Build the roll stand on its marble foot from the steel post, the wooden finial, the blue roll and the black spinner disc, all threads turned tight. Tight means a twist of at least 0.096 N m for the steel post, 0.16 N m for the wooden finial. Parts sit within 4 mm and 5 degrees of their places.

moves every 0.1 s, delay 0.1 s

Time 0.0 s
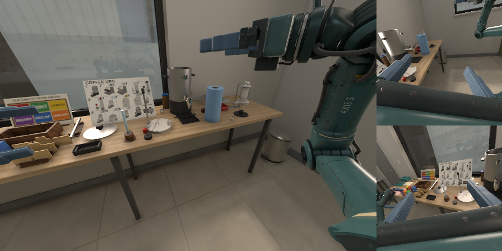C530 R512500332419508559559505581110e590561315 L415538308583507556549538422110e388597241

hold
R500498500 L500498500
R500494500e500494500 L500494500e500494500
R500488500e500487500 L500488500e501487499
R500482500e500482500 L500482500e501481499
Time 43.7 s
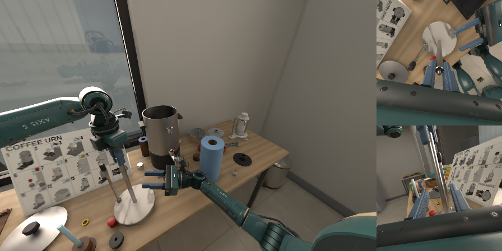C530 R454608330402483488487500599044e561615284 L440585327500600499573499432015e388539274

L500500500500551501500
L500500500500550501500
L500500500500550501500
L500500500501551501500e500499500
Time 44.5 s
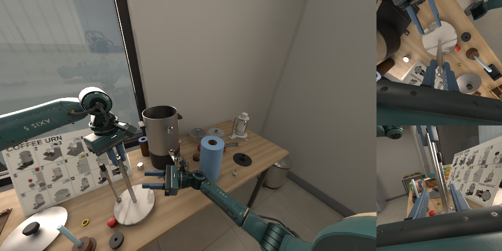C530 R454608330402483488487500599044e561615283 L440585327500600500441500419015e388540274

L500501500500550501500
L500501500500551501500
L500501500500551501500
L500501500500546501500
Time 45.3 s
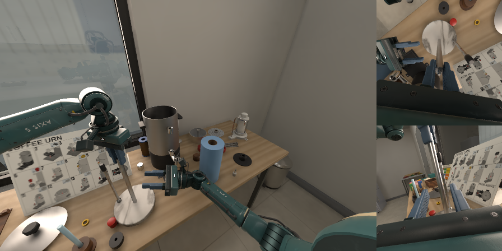C530 R454608330402483488487500599044e561615284 L440585328500600500404500527015e388542274

L500501500500500500510
hold
L500500500
hold
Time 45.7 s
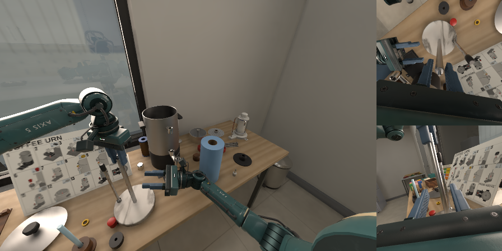C530 R454608330402483488487500599044e561615283 L440585327501600500404501527025e388542274

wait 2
L500500500501479500500e499497499
L500500500501457500500
L499500500500450500500
L500500500500450499500
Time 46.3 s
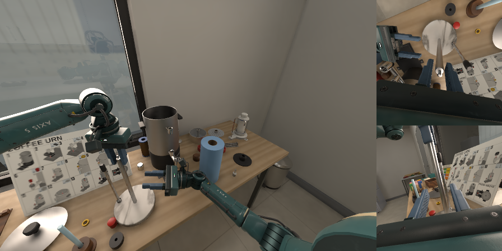C530 R454609330402483488487500599044e561615283 L440585328500600501400500495025e388542274

L500500500500451499500
L500500500500449499500e500494499
L500500500500450499500
L500499500500449499500
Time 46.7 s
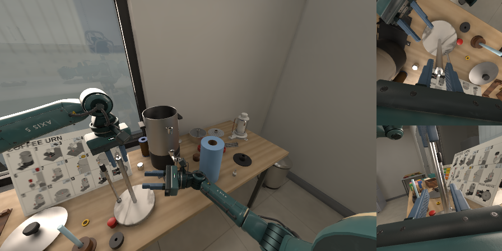C530 R454608330402483488487500599044e561615284 L440585328500600500431500428025e388540274

L500500500500450500500
L500500500500450500500
L500500500501450499500
L500500500501450499500
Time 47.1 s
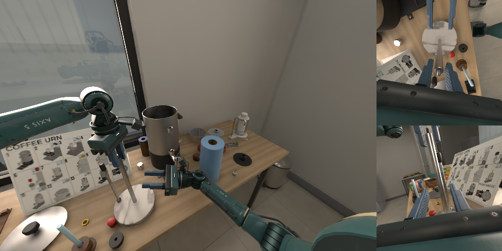C530 R454608330402483488487500599044e561615284 L440584327499600499501499400025e388539274

L500500500500450499500
L500500500500450499500
L500500500500450499500
L500500500500450499500
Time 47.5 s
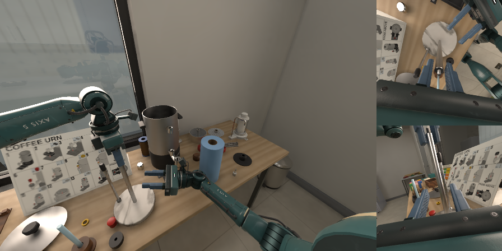C530 R454608330402483488487500599044e561615284 L440584327500600500577500436025e388539274

L500500500500450500500
L500500500500451500500e500493499
L500500500500450499500
L500500500500450499500
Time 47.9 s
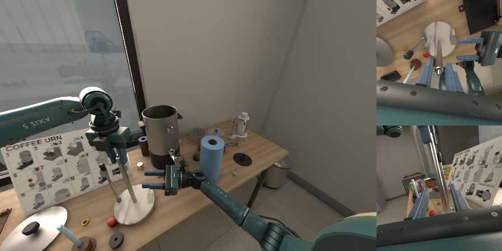C530 R454608330402483488487500599044e561615284 L440585327500600499600500498025e388537274

L500500500500450499500
L500500500500450500500
L500500500500450500500
L500500500501450499500
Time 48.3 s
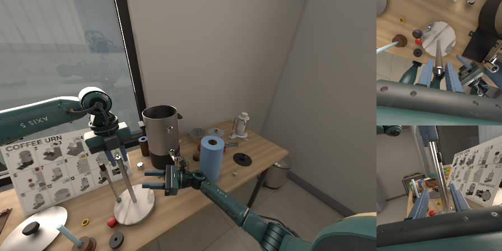C530 R454608330402483488487500599044e561615284 L440585327501600500574500567025e388536273

L500500500501450499500
L500500500500449499500
L500500500500450499500
L500500500500453500500e501494500
